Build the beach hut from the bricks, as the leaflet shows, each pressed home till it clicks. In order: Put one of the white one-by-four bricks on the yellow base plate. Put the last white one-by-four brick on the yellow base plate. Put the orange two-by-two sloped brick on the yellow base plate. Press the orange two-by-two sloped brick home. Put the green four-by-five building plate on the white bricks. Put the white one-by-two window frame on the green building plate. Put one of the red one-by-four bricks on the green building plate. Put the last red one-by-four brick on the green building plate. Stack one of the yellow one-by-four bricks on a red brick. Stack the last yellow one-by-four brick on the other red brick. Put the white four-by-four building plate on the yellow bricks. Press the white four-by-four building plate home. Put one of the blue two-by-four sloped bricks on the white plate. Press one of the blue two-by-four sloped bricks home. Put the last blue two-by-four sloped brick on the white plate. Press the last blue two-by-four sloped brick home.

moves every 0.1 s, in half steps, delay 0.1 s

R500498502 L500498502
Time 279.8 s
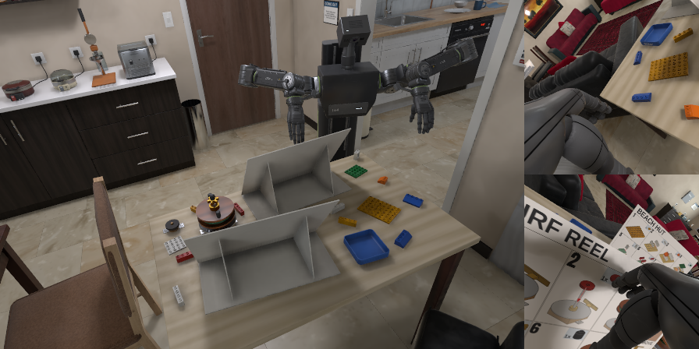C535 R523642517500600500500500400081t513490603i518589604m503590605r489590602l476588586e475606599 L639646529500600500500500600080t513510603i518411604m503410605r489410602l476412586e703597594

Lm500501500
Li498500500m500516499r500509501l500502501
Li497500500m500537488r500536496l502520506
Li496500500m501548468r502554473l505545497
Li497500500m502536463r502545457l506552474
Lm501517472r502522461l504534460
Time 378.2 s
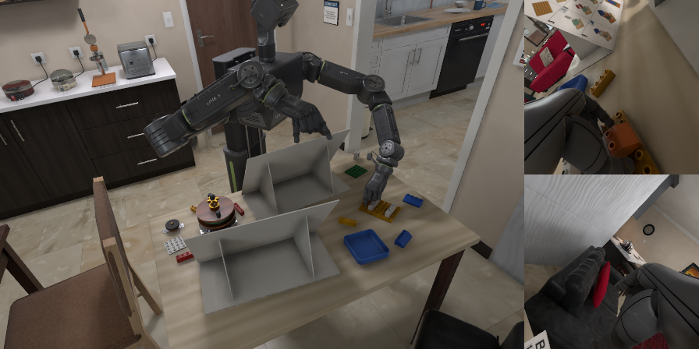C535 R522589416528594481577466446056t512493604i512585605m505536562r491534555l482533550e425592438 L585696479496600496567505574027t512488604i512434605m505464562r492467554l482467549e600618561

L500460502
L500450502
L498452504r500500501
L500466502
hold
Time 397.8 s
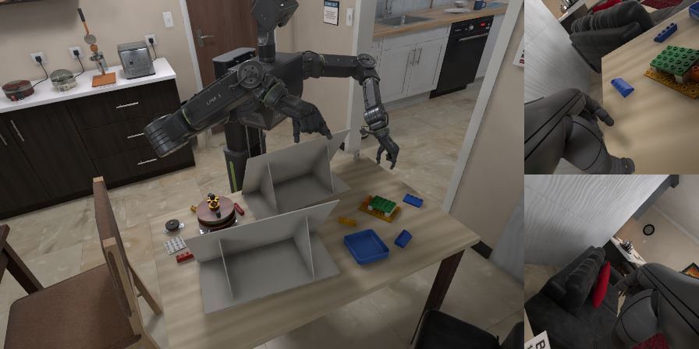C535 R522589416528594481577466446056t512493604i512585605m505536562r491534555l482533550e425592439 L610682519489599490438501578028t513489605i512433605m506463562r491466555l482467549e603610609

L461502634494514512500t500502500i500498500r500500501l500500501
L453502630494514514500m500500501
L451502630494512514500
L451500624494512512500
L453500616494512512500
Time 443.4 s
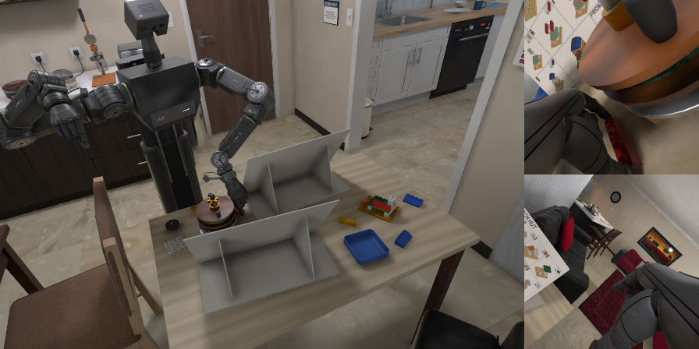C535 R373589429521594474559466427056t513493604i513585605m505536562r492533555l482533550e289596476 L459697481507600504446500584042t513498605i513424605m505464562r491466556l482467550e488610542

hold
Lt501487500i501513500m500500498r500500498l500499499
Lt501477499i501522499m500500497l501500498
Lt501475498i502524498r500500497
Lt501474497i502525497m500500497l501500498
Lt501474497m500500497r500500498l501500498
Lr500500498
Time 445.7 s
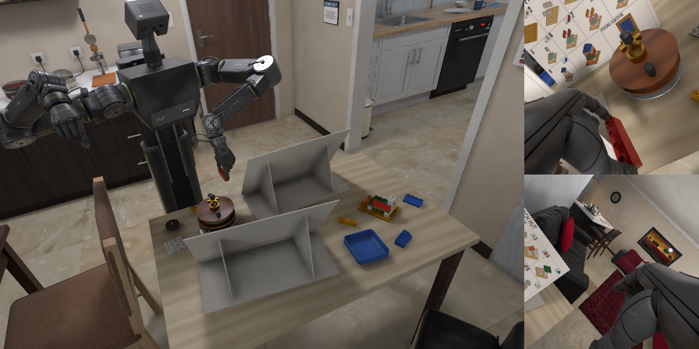C535 R373589429521594474559466427056t513493604i513585605m505536562r492533555l482533550e289596475 L446667500488598515447481582039t513496605i513426606m505463553r492464547l482465542e496588551

hold
hold
hold
L502480502e498480502
L506458504
L528434508496500498500t503474497i501525497
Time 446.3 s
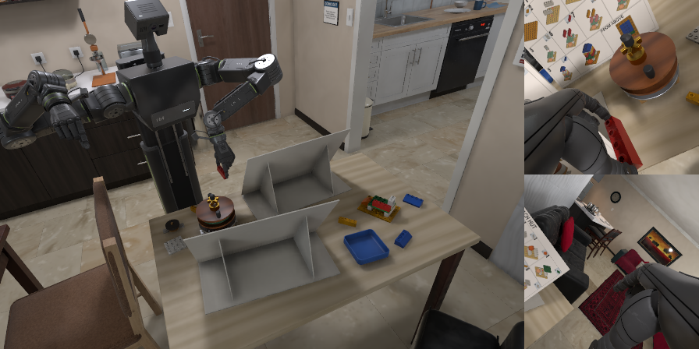C535 R373589429521594474559466427056t513493604i513585605m505536562r492533555l482533550e289596475 L446665501486598515447479582039t513496605i513426606m505463553r492464547l482465542e497587553

L554422514492498494500
L580416519488496490500
L594416521488496488500
L598418521488496488500e521462608
L600420521486498488500t500474497e515470612
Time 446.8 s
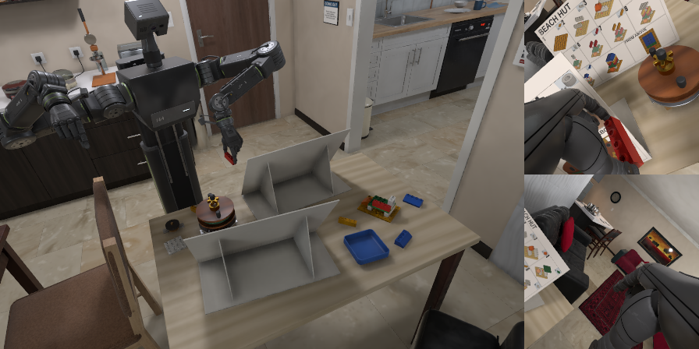C535 R373589429521594474559466427056t513493604i513585605m505536562r492533555l482533550e289596475 L458649503490599509445487582039t514496605i512426605m505463553r492464547l482465542e501577568

L600420521486498488500
L598420523486496488500
L598418529486496488500
L594418535486496488500
L588418547486496488500
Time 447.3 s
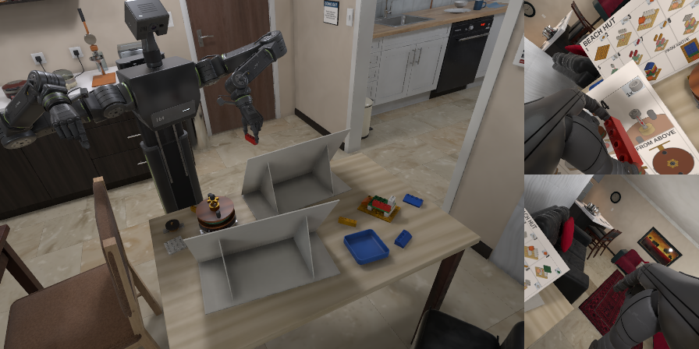C535 R373589429521594474559466427056t513493604i513585605m505536562r492533555l482533550e289596476 L480632507498600499443500582039t514496605i512426605m505463553r492464547l482465542e504573592

L582418557486496486500
L573418569486496486500t499474497e479528608
L567418577486496486500e475538606
L561420583486496488500e469544600
L559420586488496488500
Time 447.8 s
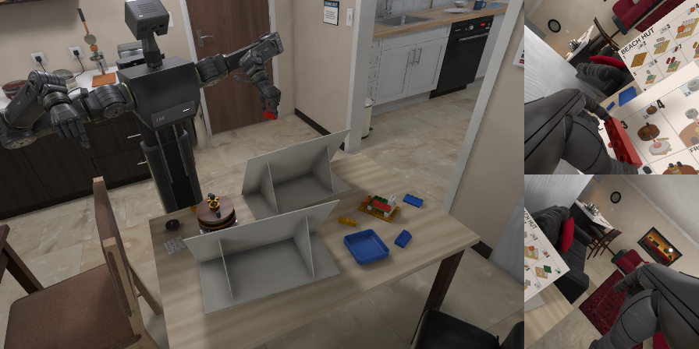C535 R373589429521594474559466427056t513493604i513585605m505536562r492533555l482533550e289596475 L498614518508599487441515580039t513496605i512426605m505463553r492464547l482465542e501579616

L557422588488496488500
L557422588488496488500
L555424584488496488500
L551430578488496488500
L541442564492496490500
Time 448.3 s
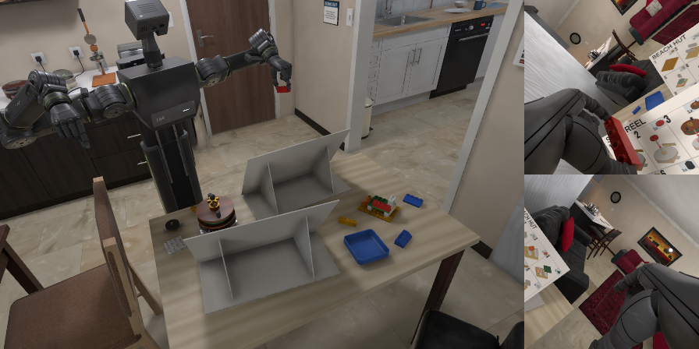C535 R374589429521594474559466427056t513493604i513585605m505536562r492533555l482533550e289596475 L511597536516596478441528576039t512496605i512426605m505463553r492464547l482465542e494591633

L528458546494496492500
L514476526
L506490512
hold
hold
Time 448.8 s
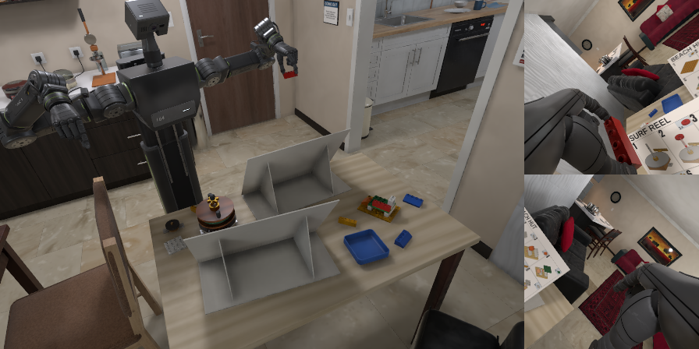C535 R374589429521594474559466427056t513493604i513585605m505536562r492533555l482533550e289596475 L517589545521594473441534573039t512496605i512426605m505463553r492464547l482465542e491596637

hold
hold
hold
L496498500
hold
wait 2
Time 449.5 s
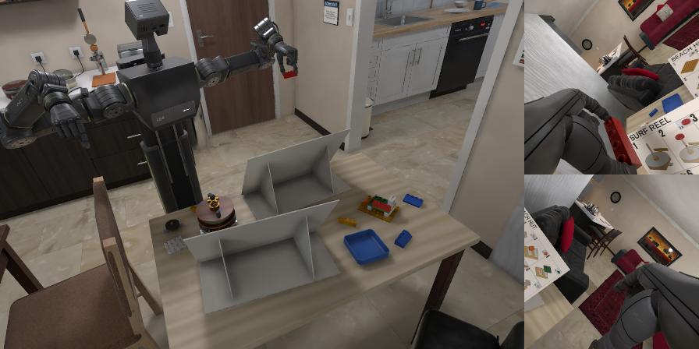C535 R374589429521594473559466427056t513493604i513585605m505536562r492533555l482533550e289596475 L517589545522594474441534573039t512496605i512426605m505463553r492464547l482465542e491596637

hold
L498500502 B501502499
B505507497
B510516493
B516524489
B521533485
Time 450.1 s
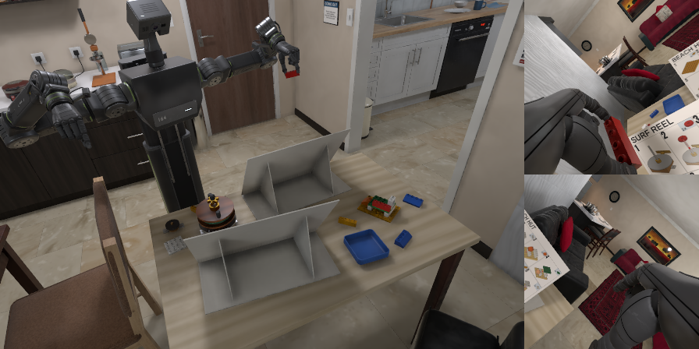C535 R375590430521594473558466426056t513493604i513585605m505536562r492533555l482533550e291596476 L520588543522594474442534574039t512496605i512426605m505463553r492464547l482465542e495596636

B526540481
B530546478
B534551476
B536555474
B538558473
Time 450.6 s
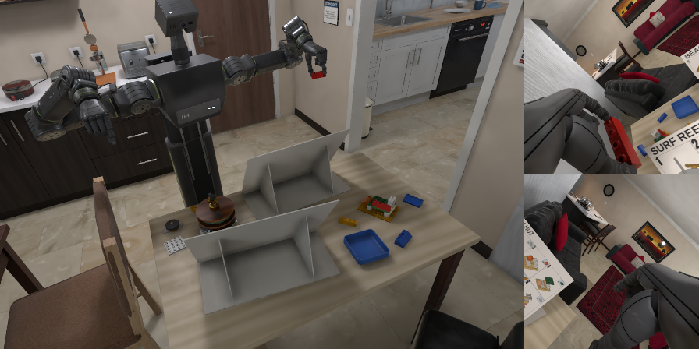C535 R392589432519594472552466422056t513493604i513585605m505536562r492533555l482533550e310596485 L545589535519594472448534578039t512496605i512426605m505463553r492464547l482465542e524596630

B540560472
B541561472
B540560471
B538558472
B536555474
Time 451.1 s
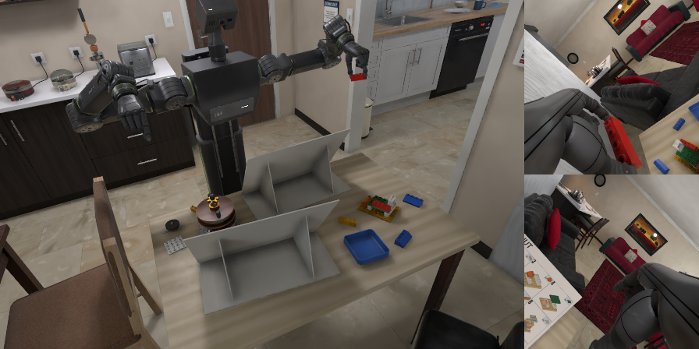C535 R416589434516594470544466417056t513493604i513585605m505536562r492533555l482533550e338596494 L579589521516594470456534583039t512496605i512426605m505463553r492464547l482465542e566596618

B534550477
B530545479
B525539482
B520532485
B515523489
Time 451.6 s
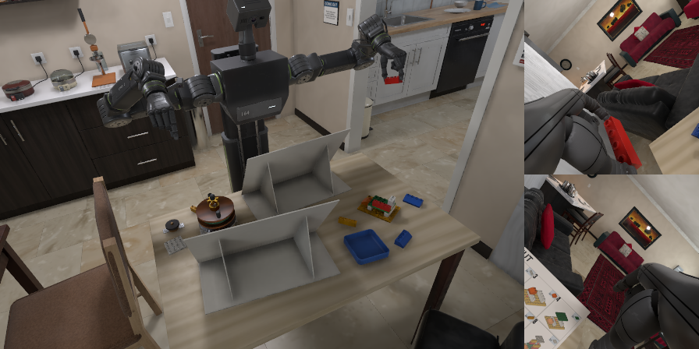C535 R434589433513594469538466414056t513493604i513585605m505536562r492533555l482533550e362596500 L602589508514594469462534586039t512496605i512426605m505463553r492464547l482465542e599596605

B510515493
hold
hold
hold
hold
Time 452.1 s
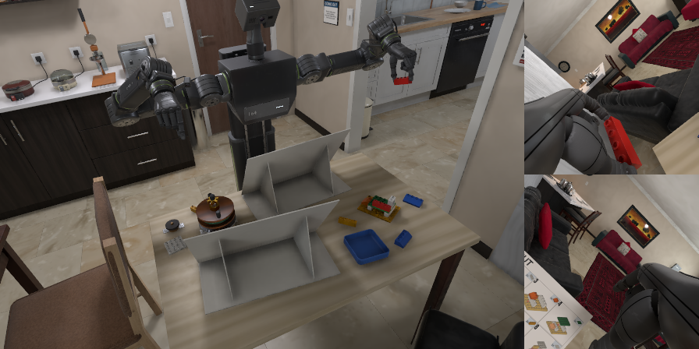C535 R437589433513594469536466413056t513493604i513585605m505536562r492533555l482533550e368597501 L607589505513594469464534587039t512496605i512426605m505463553r492464547l482465542e608596600

hold
hold
L508518494502498500500
L512538488504494502500
L522566476508488502500
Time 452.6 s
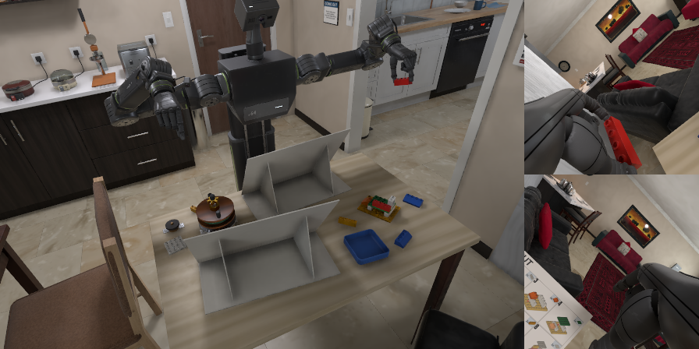C535 R437589433513594469536466413056t513493604i513585605m505536562r492533555l482533550e368596501 L607590504514594469463533587039t512496605i512426605m505463553r492464547l482465542e608596600

L530586466510484504500
L536604458510482504500
L538610456512482504500
L540614456512482502500
L536614456512482502500
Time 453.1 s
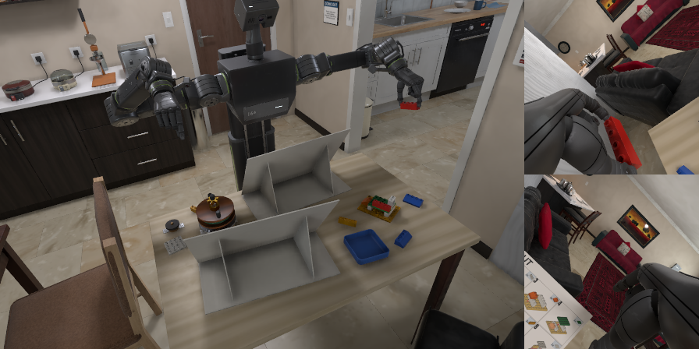C535 R437589433513594469536466413056t513493604i513585605m505536562r492533555l482533550e368596501 L614611496514597479452525584039t512496605i512426605m505463553r492464547l482465542e609595598

L528618456512480504500
L516618458512480504500
L500620458512480504500
L486620458512480504500
L470618460510480506500e509486404
